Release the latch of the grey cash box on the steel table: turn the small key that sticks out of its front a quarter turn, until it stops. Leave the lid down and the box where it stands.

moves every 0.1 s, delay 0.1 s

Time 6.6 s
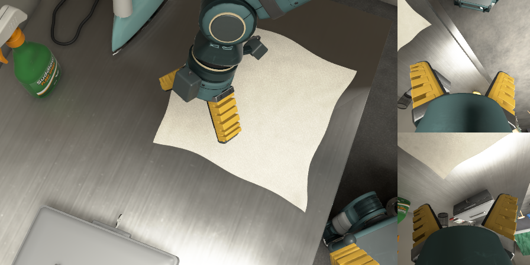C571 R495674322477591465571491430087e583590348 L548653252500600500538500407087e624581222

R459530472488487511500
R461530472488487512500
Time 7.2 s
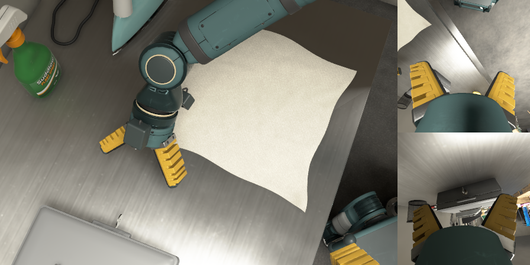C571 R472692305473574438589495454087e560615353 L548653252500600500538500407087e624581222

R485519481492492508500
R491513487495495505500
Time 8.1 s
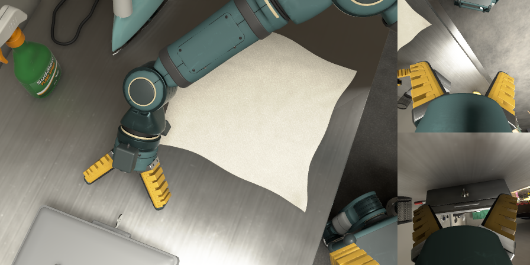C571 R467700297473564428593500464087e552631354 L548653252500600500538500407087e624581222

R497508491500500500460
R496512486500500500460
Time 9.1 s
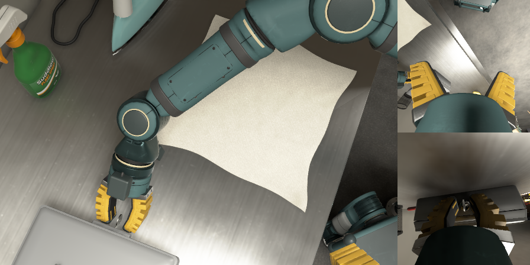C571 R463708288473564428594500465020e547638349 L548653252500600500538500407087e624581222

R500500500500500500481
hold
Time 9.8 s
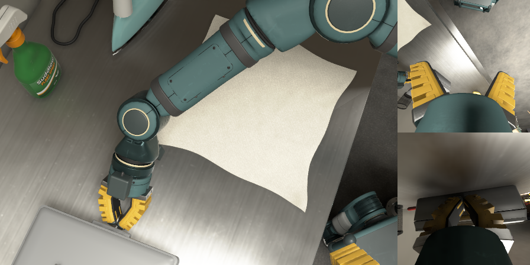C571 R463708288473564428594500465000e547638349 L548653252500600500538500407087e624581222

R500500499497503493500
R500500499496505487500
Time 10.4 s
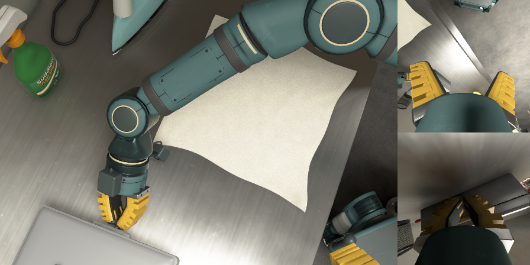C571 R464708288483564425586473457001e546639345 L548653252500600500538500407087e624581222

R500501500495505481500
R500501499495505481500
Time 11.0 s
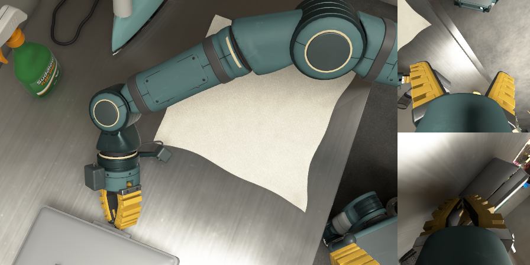C571 R464708288498557418564438455001e542647340 L548653252500600500538500407087e624581222

R499500499492509483500
R499500499493509483500
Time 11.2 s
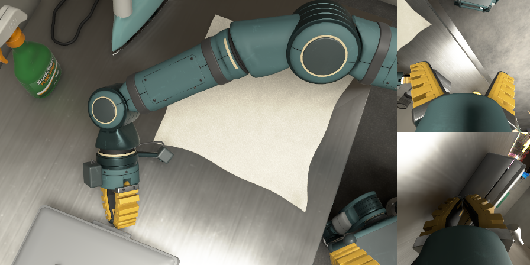C571 R464708288500553415553428455001e542650340 L548653252500600500538500407087e624581222

R499500499493509483500
R500500499494509482500
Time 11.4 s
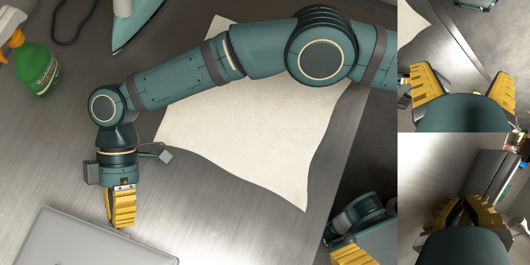C571 R464708288501548413542420456001e541653340 L548653252500600500538500407087e624581222

R500500499494509482500
R500500499495508481500
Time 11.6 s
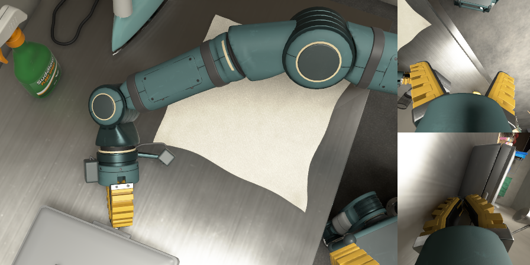C571 R464708288501544410529414458002e541655340 L548653252500600500538500407087e624581222

R499500500495508481500
R499500500497508482500
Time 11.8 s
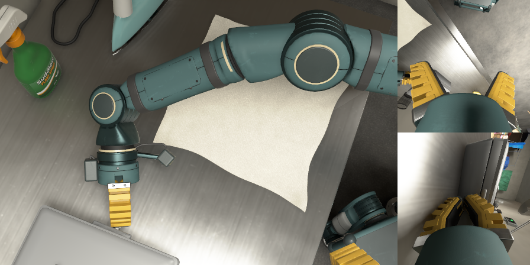C571 R464708288502541409515410460002e541656340 L548653252500600500538500407087e624581222

R499500500498507483500
R500500500499505486500
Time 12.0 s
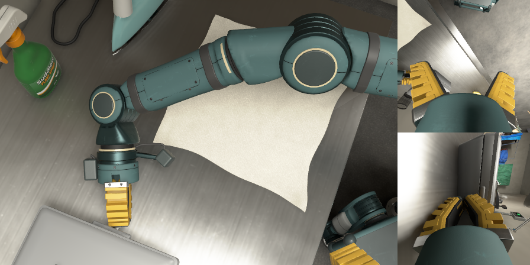C571 R464708288502538408502408462002e541658340 L548653252500600500538500407087e624581222

R500500500500503491500
hold
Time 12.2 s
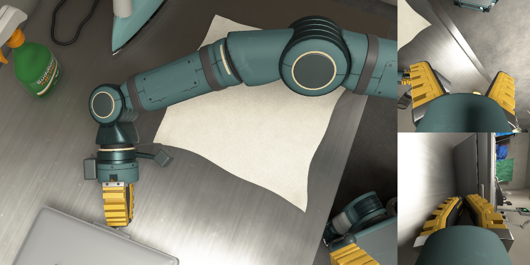C571 R464708288503537407493407463003e541659339 L548653252500600500538500407087e624581222

R500500500501501498500
hold
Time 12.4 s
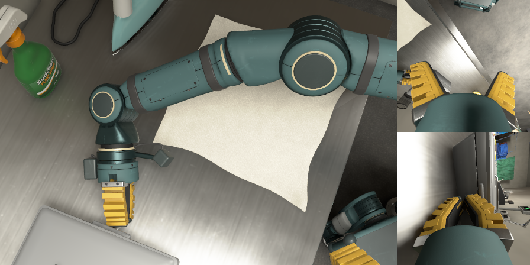C571 R464708288503537407491408463003e541659339 L548653252500600500538500407087e624581222

hold
R500500499500500499509
hold
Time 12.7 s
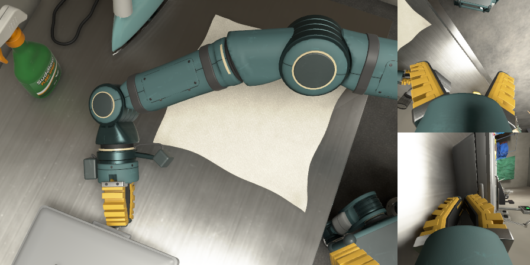C571 R464708288503537407490408463003e541658339 L548653252500600500538500407087e624581222

R500500502
R501500507
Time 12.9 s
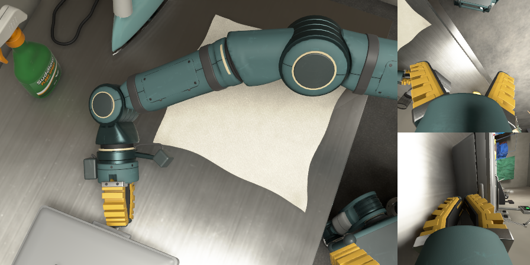C571 R464708288503537407490408463003e541659339 L548653252500600500538500407087e624581222

R502497515500501499507
R504492523
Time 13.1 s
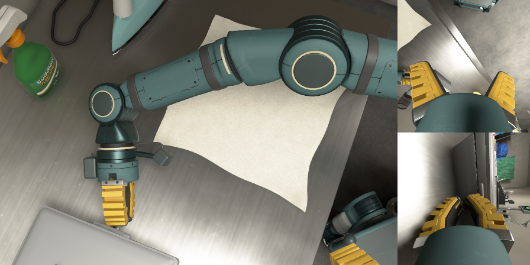C571 R464708289503537407490408463008e541659339 L548653252500600500538500407087e624581222

R505483527500500500528
R505474528
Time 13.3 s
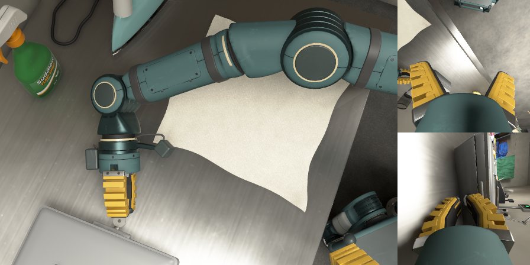C571 R464706293502537407489408463011e542657342 L548653252500600500538500407087e624581222

R504466527500500500540
R504463523500500500540
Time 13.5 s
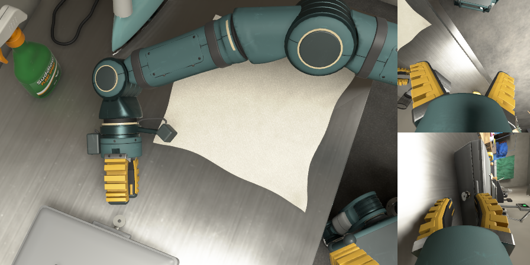C571 R465701299502537407490408463041e543653346 L548653252500600500538500407087e624581222

R503466518500500500529
R502472512
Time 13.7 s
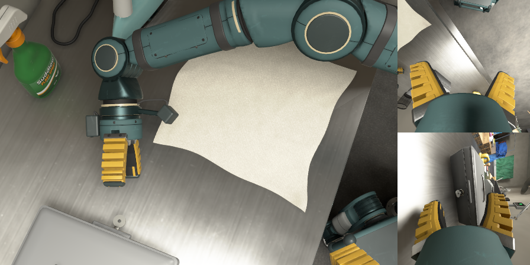C571 R466694304502537407489408463080e545648349 L548653252500600500538500407087e624581222

R501482507
hold
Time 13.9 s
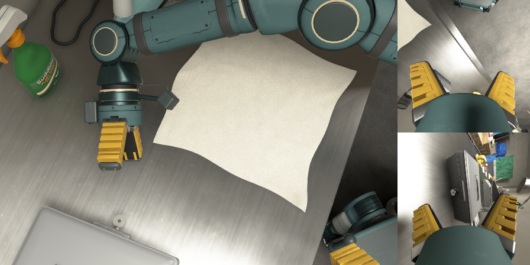C571 R467688307502537407489408463087e546644350 L548653252500600500538500407087e624581222

hold
hold
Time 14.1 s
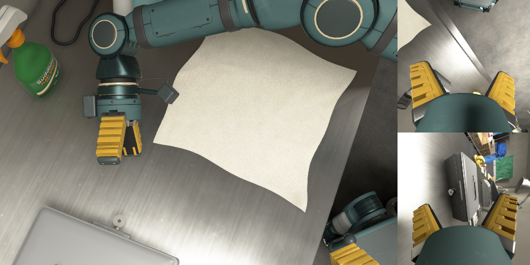C571 R467686308502537407489408463087e546643351 L548653252500600500538500407087e624581222

hold
hold
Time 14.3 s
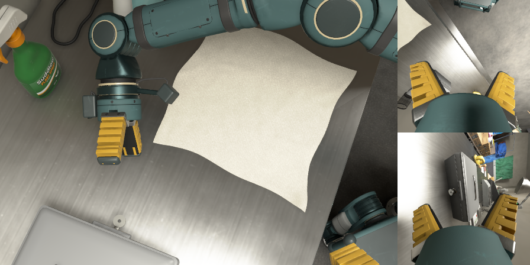C571 R467686308502537407489408463087e546643351 L548653252500600500538500407087e624581222

hold
hold
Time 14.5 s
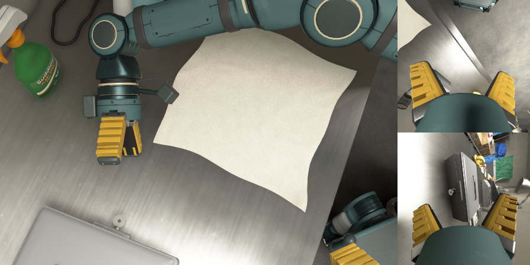C571 R467686308502537407489408463087e546643351 L548653252500600500538500407087e624581222

hold
hold
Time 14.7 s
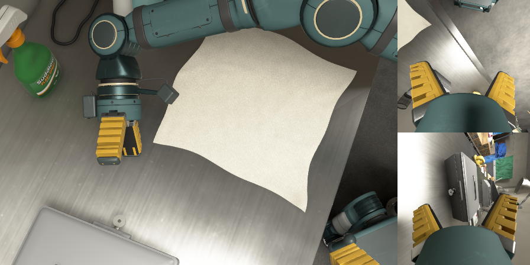C571 R467686308502537407489408463087e546643351 L548653252500600500538500407087e624581222

hold
hold
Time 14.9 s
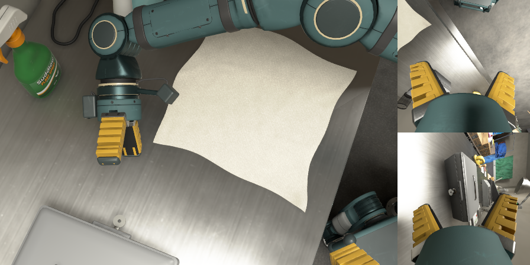C571 R467686308502537407489408463087e546643351 L548653252500600500538500407087e624581222

hold
hold
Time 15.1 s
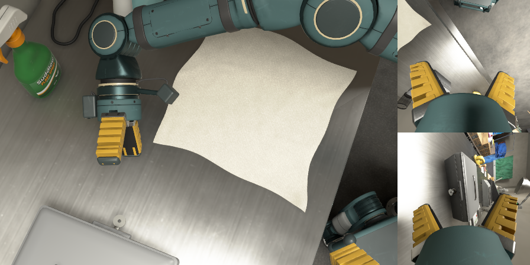C571 R467686308502537407489408463087e546643351 L548653252500600500538500407087e624581222

hold
hold
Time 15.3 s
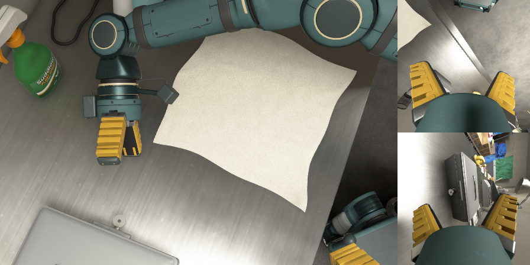C571 R467686308502537407489408463087e546643351 L548653252500600500538500407087e624581222

hold
hold
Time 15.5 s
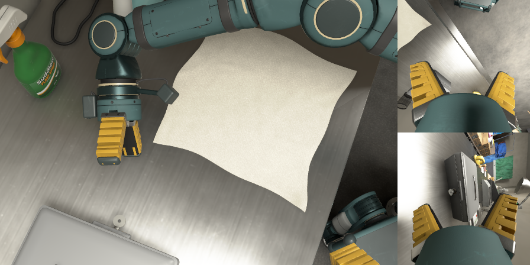C571 R467686308502537407489408463087e546643351 L548653252500600500538500407087e624581222

done
